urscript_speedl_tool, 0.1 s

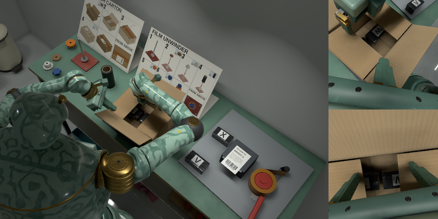R -58 1194 833, 15 96 22, 85 -1 -52, 110. L -214 1129 759, 61 79 -7, -13 1 -99, 0. Base. Camera 1312, 1 83 55, 100 -1 0

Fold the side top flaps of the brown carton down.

speedl(in_tool([0.000, 0.000, 0.000, 0.00, 0.00, 0.00]), a=5) # right
rq_move(0) # right
speedl(in_tool([-0.001, 0.145, -0.029, -0.37, -0.03, 0.50]), a=5) # left
rq_move(254) # left
set_base([0.000, 0.000, 0.00])
